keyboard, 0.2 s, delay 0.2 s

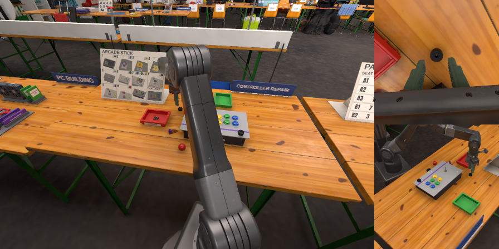R -40 510 763, 0 100 0, 69 0 72, 38. Base. Camera 569, 0 67 74, 100 0 0

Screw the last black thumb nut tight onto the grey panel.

> a1 f3
